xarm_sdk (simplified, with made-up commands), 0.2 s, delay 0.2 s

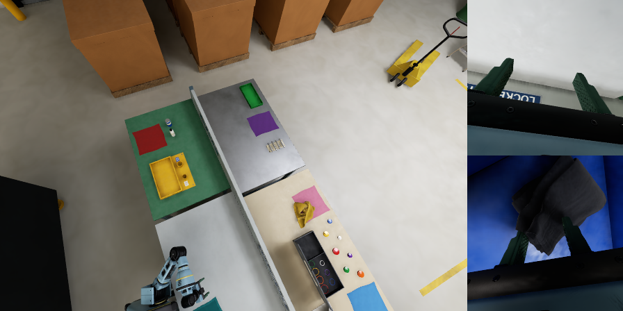R 499 -474 36, -6 41 -91, -3 91 42, 50. L 448 224 215, 48 13 -87, -27 96 0, 90. Base. Camera 643 575 1970, 10 36 -93, 99 -16 5
right.set_servo_cartesian([498.7, -474.3, 36.0, 155.4, -2.2, -176.9])
right.set_gripper_position(390)
left.set_servo_cartesian([448.3, 223.8, 215.0, 179.9, 30.0, -164.6])
left.set_gripper_position(698)
base.move(0.0, 0.0, 0.0)

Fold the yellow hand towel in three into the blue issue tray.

right.set_servo_cartesian([499.6, -477.6, 71.8, 168.7, -0.7, -177.7])
left.set_servo_cartesian([448.3, 223.9, 215.1, 179.9, 30.0, -164.5])
base.move(0.0, 0.1, 0.0)
